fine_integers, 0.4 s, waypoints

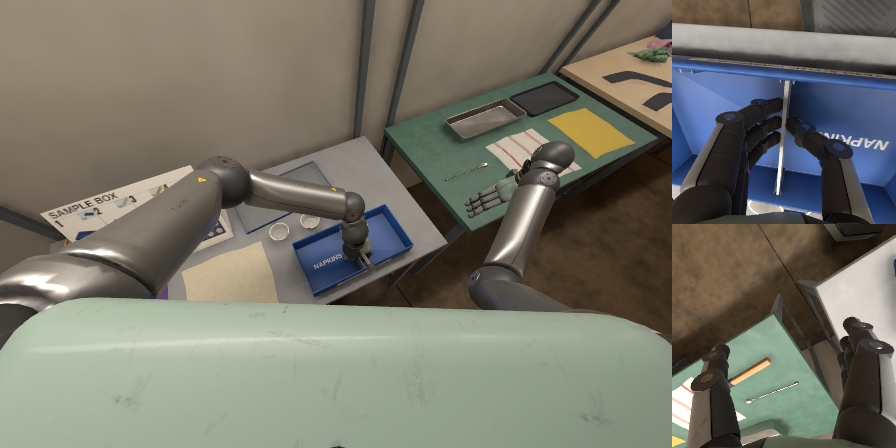R 537 -510 182, 0 0 -100, 0 100 0, 126, tips 0 -75 145, 23 74 147, 0 74 147, -23 74 147. L 410 -68 50, 6 -12 -99, -45 88 -13, 2, tips 0 11 144, 23 -9 146, 0 -9 146, -23 -8 146. Base. Camera 120 0 824, 47 2 -88, 3 -100 0
53670,-51027,18195,0,-31396,-5,12610,0,-7531,14509,2303,7364,14674,0,7364,14674,-2303,7364,14674,40956,-6762,4991,-7316,30174,-1991,176,0,1082,14437,2303,-878,14643,0,-863,14636,-2303,-839,14630,0,0,0

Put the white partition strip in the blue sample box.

53676,-51039,18193,0,-31399,-6,12610,0,-7528,14510,2303,7360,14675,0,7360,14675,-2303,7360,14675,40960,-6760,4966,-7319,30175,-1987,2181,0,2243,14411,2303,-1857,14642,0,-1940,14636,-2303,-1941,14634,1,-2,-3
